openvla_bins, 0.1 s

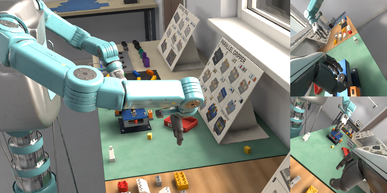R 101 126 1225, 6 90 42, -13 -41 90, 18, tips 15 24 124, 15 70 126, 6 43 74. L -88 35 1544, 9 92 39, -55 -28 79, 30, tips 15 -24 124, 24 -69 125, 7 -69 125. Base. Camera 773, -6 -90 -42

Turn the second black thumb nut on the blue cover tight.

128 128 128 128 128 128 48 128 128 128 128 128 128 128 128 128 128 128 128 126 93 111 79 128 128 128 128 128 128 128 128 128 128 128 128
